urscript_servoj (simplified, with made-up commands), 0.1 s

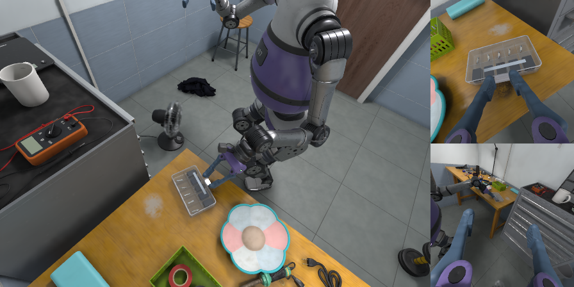R joints 33 30 -9 121 -83 79 -27, 429 -110 324, 12 95 -29, 99 -13 -1, 100. L joints -14 12 31 121 -164 62 3, 420 515 39, 72 31 -62, 40 -92 0, 27. Torso joints 185. Camera 504 870 726, -13 -59 -80, -99 10 9
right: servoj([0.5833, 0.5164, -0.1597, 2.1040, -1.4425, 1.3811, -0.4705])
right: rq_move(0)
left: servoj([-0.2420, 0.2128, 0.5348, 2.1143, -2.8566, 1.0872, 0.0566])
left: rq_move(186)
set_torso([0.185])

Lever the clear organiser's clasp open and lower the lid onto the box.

left: servoj([-0.2429, 0.2182, 0.5348, 2.1068, -2.8452, 1.0870, 0.0523])
left: rq_move(192)
